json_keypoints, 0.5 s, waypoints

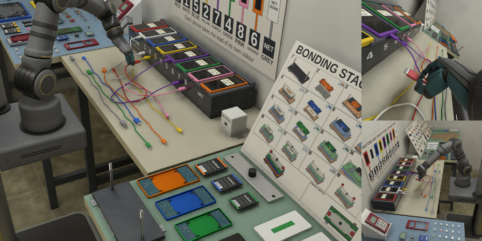R 432 121 71, 24 -2 -97, -9 -100 0, 0, tips 15 32 91, 16 45 92, 5 37 58. Base. Camera -144 -1317 802, 41 74 -54, 88 -47 2
{"arm": {"points": [403.5, 123.0, 187.6, 432.9, 130.6, 71.1, 431.1, 110.7, 71.1], "thumb": [15.2, 32.0, 90.9], "index": [16.0, 45.1, 91.9], "middle": [5.5, 36.8, 58.4]}, "base": [0.0, 0.0, 0.000]}

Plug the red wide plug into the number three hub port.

{"arm": {"points": [471.1, 170.5, 146.3, 500.3, 181.1, 30.0, 500.4, 161.1, 29.9], "thumb": [15.2, 37.9, 88.0], "index": [17.0, 39.1, 88.9], "middle": [5.5, 36.7, 58.1]}}
